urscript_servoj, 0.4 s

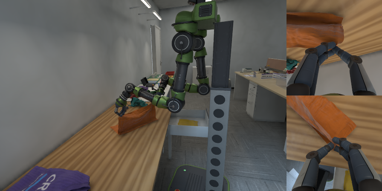R joints -6 -16 124 48 -93 70, 424 -79 949, 45 22 -87, 42 -91 -1, 0, tips 0 -5 145, 12 4 147, -12 2 146. L joints 0 2 108 -28 -74 -110, 575 248 945, 34 -15 -93, 45 89 2, 0, tips 0 3 145, 12 -5 146, -12 -5 146. Torso joints 699. Base. Camera -142 1185 1411, 45 -85 -27, -89 -45 -6
servoj([-0.1055, -0.2705, 2.1652, 0.8311, -1.6304, 1.2245]) # right
rq_move(255) # right
set_thumb([0.000, -0.005, 0.145]) # right
set_index([0.012, 0.004, 0.147]) # right
set_middle([-0.012, 0.002, 0.146]) # right
servoj([-0.0042, 0.0385, 1.8896, -0.4962, -1.2991, -1.9187]) # left
rq_move(255) # left
set_thumb([0.000, 0.003, 0.145]) # left
set_index([0.012, -0.005, 0.146]) # left
set_middle([-0.012, -0.005, 0.146]) # left
set_torso([0.699])
set_base([0.000, 0.000, 0.0000])

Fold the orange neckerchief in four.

servoj([-0.2036, -0.4321, 2.3037, 0.8152, -1.4494, 1.2489]) # right
set_thumb([0.000, 0.019, 0.131]) # right
set_index([0.012, -0.016, 0.136]) # right
set_middle([-0.012, -0.017, 0.136]) # right
servoj([0.0876, -0.1255, 2.0831, -0.3961, -1.1841, -1.9982]) # left
set_thumb([0.000, -0.019, 0.131]) # left
set_index([0.012, 0.011, 0.138]) # left
set_middle([-0.012, 0.012, 0.137]) # left
set_base([0.000, 0.000, 0.0002])
